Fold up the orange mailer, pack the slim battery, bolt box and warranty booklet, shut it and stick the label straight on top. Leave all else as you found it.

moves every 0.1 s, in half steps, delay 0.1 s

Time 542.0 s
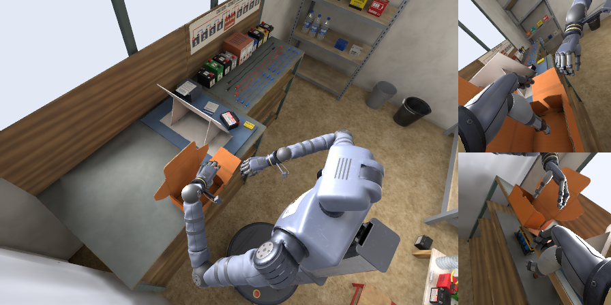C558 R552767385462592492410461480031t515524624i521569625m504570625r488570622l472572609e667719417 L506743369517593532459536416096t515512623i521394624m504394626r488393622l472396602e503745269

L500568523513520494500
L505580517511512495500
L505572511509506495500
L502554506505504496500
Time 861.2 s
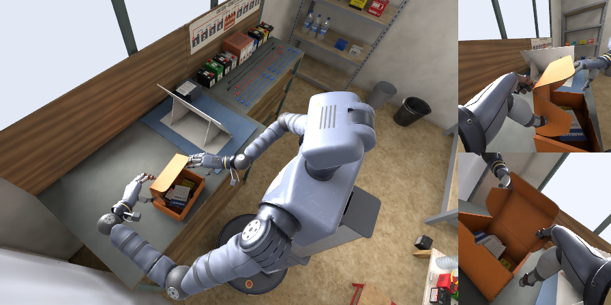C558 R487742376439579504421439504096t515488623i521606624m504607625r487607622l472603603e594709430 L444729345551574543515542410071t515496625i521410625m504410625r487410622l472408608e485708259

hold
Rm495495500r515509495 Lt500497499
hold
hold
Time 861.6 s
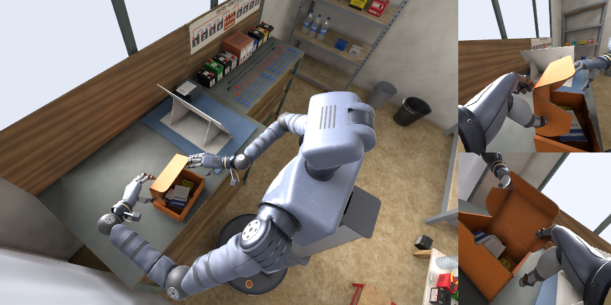C558 R487742376439579504421439504096t515488623i521606624m504605625r488607621l472603603e594709430 L444729345551574543515542410071t515497624i521410625m504410625r487410622l472408608e485708259

hold
Rm500490501r510509496
Ri500493502m500483500 Lt501497501
Ri501482504
Ri503481504m498492500
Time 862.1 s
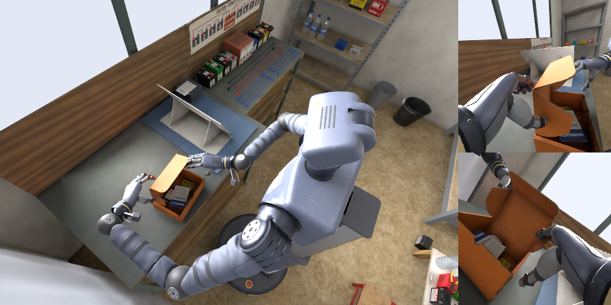C558 R487741376439579503421439504093t515488623i521598626m506594624r488607622l472603603e594709430 L444729345551574543515542410072t515497624i521410625m504410625r487410622l472408608e485708259

Ri503481502m498500500r510508496
Ri502481500r510507497 Lt500496500
Ri500481499m499499500r510505497
Ri499482497r510504498
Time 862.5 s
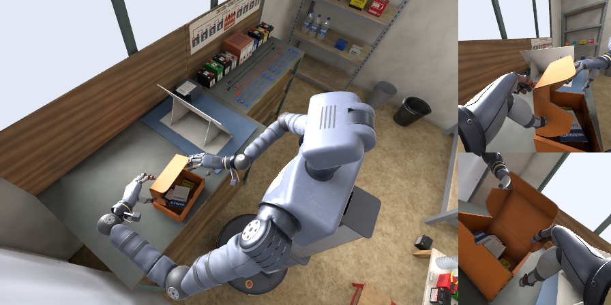C558 R487742376439579503421439504083t515488623i524576628m506596624r488607622l472603603e594709430 L444729345551574543515542410071t515497624i521410625m504410625r487410622l472408608e485708259

Ri498482496m498498500r510502498
Ri498483495m498500500r509501499 Lt500496501
Ri498483494m498501500r509500499
Ri498484493m498502500r509499500
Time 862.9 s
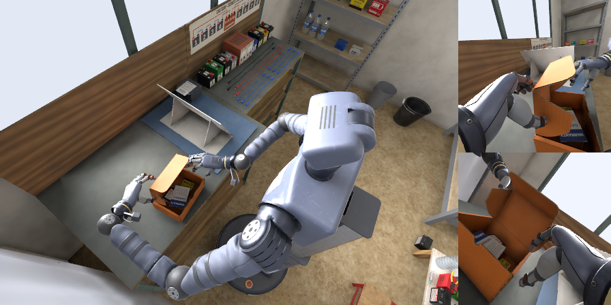C558 R487741376439579503421439504072t515488622i522554624m507596624r489607622l472603603e594709430 L444729345551574543515542410071t515496624i521410625m504410625r487410622l472408608e485708259

Ri498487493m498502500r509498500
Ri498491494m498503500r509497500
Ri499498497m497493501r499509497
Ri499498497m497486501r498516493
